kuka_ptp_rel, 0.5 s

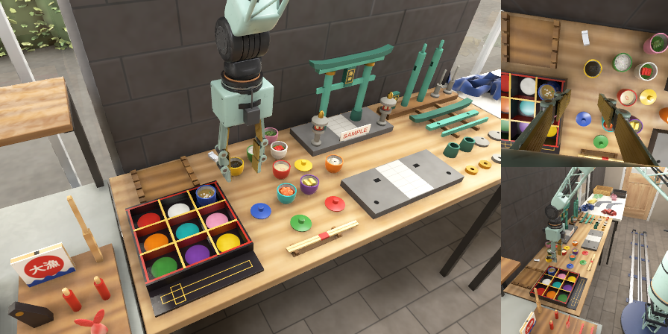R joints 87 51 95 1 34 2, 78 -834 887, 1 0 -100, -100 0 -1, 72. Torso joints 188. Base. Camera 349 -229 1468, -33 -68 -66, -90 43 1

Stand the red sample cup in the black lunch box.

PTP_REL {A1 7.12, A2 0.65, A3 -1.24, A4 -0.05, A5 0.60, A6 -7.08}
